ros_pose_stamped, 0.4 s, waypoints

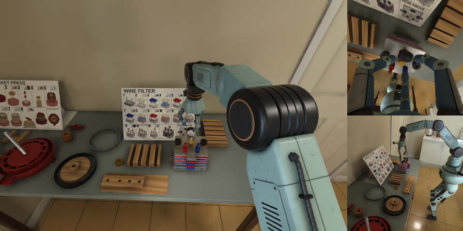R 596 144 1068, 0 0 -100, -18 -98 0, 47, tips 0 -32 146, 27 15 147, -27 16 146. Base. Head 1 40. Camera 56 212 1567, 77 2 -64, 3 -100 0
pose: {position: {x: 0.5965, y: 0.1438, z: 1.0685}, orientation: {x: 0.996, y: -0.091, z: 0.000, w: 0.002}}
gripper: {position: 0.0469}
thumb: {thumb_x: 0.0000, thumb_y: -0.0316, thumb_z: 0.1461}
index: {index_x: 0.0271, index_y: 0.0154, index_z: 0.1467}
middle: {middle_x: -0.0273, middle_y: 0.0157, middle_z: 0.1464}
base: {forward: 0.0000, left: 0.0000, turn_left: 0.000}
head: {pan: 0.025, tilt: 0.691}

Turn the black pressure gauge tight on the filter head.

pose: {position: {x: 0.5595, y: 0.1229, z: 1.1055}, orientation: {x: 0.996, y: -0.091, z: -0.001, w: 0.002}}
gripper: {position: 0.0466}
thumb: {thumb_x: 0.0000, thumb_y: -0.0312, thumb_z: 0.1459}
index: {index_x: 0.0278, index_y: 0.0154, index_z: 0.1468}
middle: {middle_x: -0.0271, middle_y: 0.0155, middle_z: 0.1471}
base: {forward: 0.0001, left: 0.0001, turn_left: 0.000}
head: {pan: 0.024, tilt: 0.691}
